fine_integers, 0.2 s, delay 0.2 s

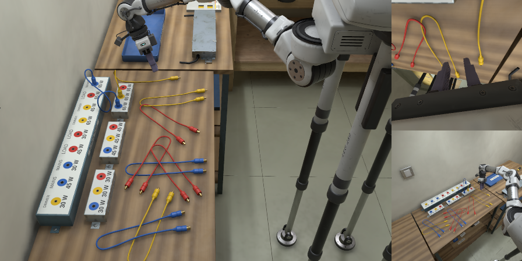R 725 -296 919, -35 21 -91, 19 -94 -29, 28. Base. Camera 516 976 1804, 3 -73 -69, -100 -4 -1
72464,-29576,91874,-28187,-3422,4821,2850,0,0,0

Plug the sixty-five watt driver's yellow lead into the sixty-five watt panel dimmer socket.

69881,-33344,88652,-29899,-3576,10236,2850,0,2,0
